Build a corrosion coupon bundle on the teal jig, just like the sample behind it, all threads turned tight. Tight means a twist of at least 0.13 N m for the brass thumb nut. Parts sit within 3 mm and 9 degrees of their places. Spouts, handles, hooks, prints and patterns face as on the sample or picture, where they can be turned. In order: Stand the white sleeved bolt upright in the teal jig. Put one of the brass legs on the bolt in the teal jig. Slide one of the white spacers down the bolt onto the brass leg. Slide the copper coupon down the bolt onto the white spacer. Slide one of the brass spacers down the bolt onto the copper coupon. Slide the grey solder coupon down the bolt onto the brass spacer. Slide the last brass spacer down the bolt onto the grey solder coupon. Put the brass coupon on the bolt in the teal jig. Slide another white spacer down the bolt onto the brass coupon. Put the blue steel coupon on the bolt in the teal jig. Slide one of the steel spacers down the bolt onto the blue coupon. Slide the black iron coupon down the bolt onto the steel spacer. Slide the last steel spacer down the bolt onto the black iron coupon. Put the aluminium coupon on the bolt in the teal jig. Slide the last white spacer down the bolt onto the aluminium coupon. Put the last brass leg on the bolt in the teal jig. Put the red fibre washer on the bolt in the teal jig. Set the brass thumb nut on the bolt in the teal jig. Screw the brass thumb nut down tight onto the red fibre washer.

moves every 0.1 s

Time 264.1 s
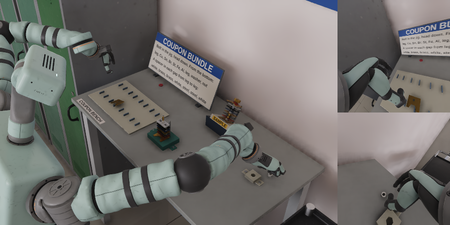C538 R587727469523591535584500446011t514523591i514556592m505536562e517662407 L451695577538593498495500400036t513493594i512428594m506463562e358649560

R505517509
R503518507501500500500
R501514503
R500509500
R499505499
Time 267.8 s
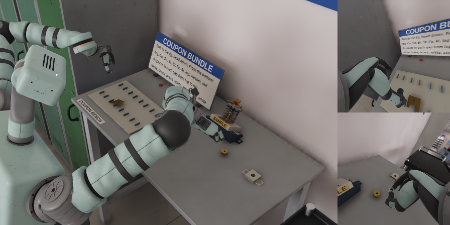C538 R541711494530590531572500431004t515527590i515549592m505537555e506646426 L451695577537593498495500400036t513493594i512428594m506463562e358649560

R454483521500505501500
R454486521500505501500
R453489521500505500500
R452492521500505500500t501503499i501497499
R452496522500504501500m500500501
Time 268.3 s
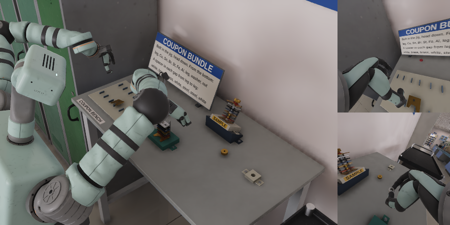C538 R515705506532590528565500424004t515527590i515549592m505537555e493641442 L451695577537593498495500400036t513493594i512428594m506463562e358649560

R455499520500504501500
R460499517500504500500t500502499i500497499m500500502
R469499513500504500500
R478499509
R487499505
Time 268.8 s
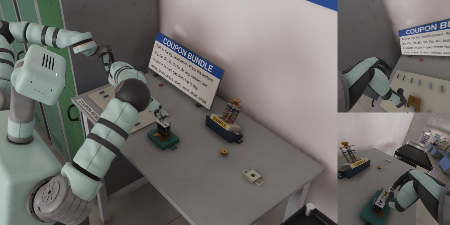C538 R498706515534591525561500421004t515527590i515549592m505537556e481642454 L451695577538593498495499400036t513493594i512428594m506463562e359649560

R494499501
hold
hold
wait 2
R501499498500501500500
hold
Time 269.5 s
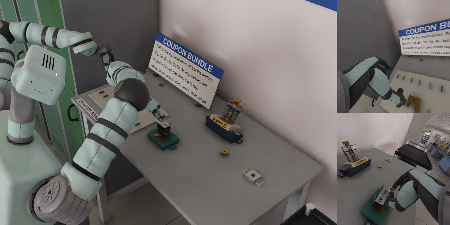C538 R497706515534591525560500420004t515527590i515549592m505537556e480642455 L451695577538593498495499400036t513493594i512428594m506463562e358649560

hold
hold
R505500500499500497500
R509502502498500495500
R507504503499499496500
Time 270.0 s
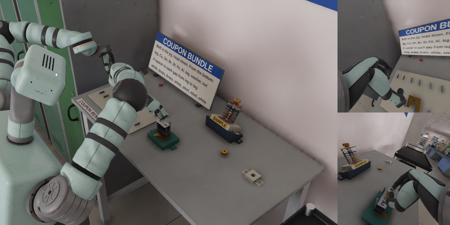C538 R500707516538590523560496420004t515527590i515549592m505537556e479643456 L451695577538593498495500400036t513493594i512428594m506463562e358649560

R504504501
R501504499
R500505498
R500505498
R500505499
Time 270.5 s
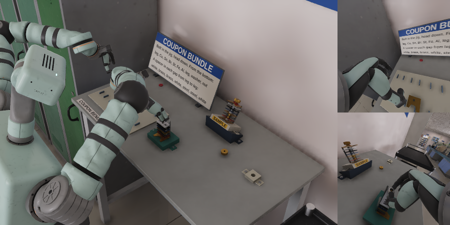C538 R501710516538589524561495421004t515527590i515549592m505537556e480645457 L451695577538593498495500400036t513493594i512428594m506463562e358649560

R499505499
R499505498
R500505498
R500506499
R500506499
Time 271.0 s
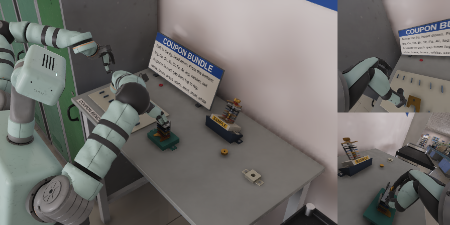C538 R500714516538589524561495421004t515527590i515549592m505537556e480647458 L451695577538593498495500400036t513493594i512428594m506463562e358649560

R500504498
R500502498
hold
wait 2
Rt500501500i500499499
Rt500501500i500499500
